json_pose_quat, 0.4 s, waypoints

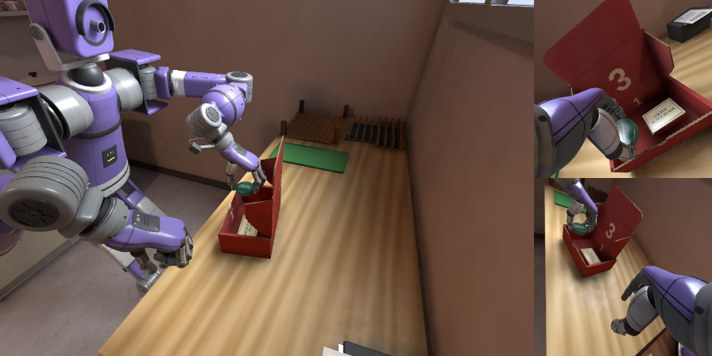R 488 -262 993, -6 -6 -100, 75 66 -9, 25, tips 15 19 124, 15 74 126, 6 44 74, -10 40 66. L 487 56 930, -3 0 -100, -98 -20 3, 49, tips 15 -12 124, 21 -76 125, 4 -77 125, -13 -70 122. Base. Camera 756 -445 1372, -30 75 -59, 93 36 -2
{"right": {"position": [0.488, -0.262, 0.993], "rotation": [0.018, -0.412, -0.910, 0.039], "gripper": 0.025, "thumb": [0.015, 0.019, 0.124], "index": [0.015, 0.074, 0.126], "middle": [0.006, 0.044, 0.074], "ring": [-0.010, 0.040, 0.066]}, "left": {"position": [0.487, 0.056, 0.930], "rotation": [0.012, 0.775, -0.632, -0.011], "gripper": 0.049, "thumb": [0.015, -0.012, 0.124], "index": [0.021, -0.076, 0.125], "middle": [0.004, -0.077, 0.125], "ring": [-0.013, -0.070, 0.122]}, "base": [0.000, 0.000, 0.000]}

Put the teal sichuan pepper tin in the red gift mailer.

{"right": {"rotation": [0.017, -0.416, -0.908, 0.036], "thumb": [0.015, 0.019, 0.125], "ring": [-0.011, 0.040, 0.066]}, "left": {"position": [0.513, 0.059, 0.926], "rotation": [0.010, 0.774, -0.633, -0.007], "gripper": 0.034, "thumb": [0.015, -0.025, 0.123], "index": [0.021, -0.070, 0.124], "middle": [0.005, -0.072, 0.124]}}
